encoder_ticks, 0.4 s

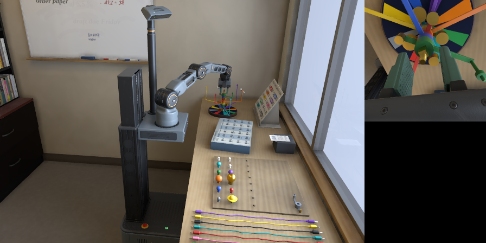R joints -54 61 43 7 67 -35, 427 546 188, 0 20 -98, 100 -5 -1, 38. Torso joints 573. Base. Camera 359 -1688 896, -11 91 -40, 99 12 1
1430,2743,2532,2127,2812,1647,38,573,0,0,2048

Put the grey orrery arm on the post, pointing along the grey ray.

1476,2581,2734,2126,2790,1815,38,573,0,0,2048
